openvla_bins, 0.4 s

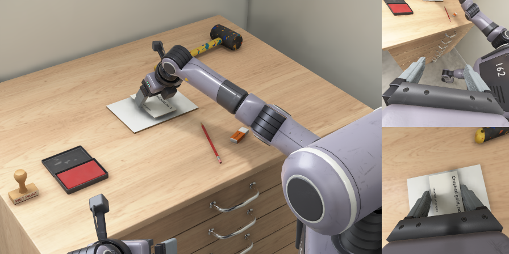R -107 -84 1761, -35 39 85, 82 -32 48, 74. L -82 209 1091, 29 4 96, 95 -8 -29, 94. Camera 1011, 2 -81 -59

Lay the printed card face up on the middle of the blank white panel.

127 130 129 128 128 128 198 128 128 128 128 128 128 255
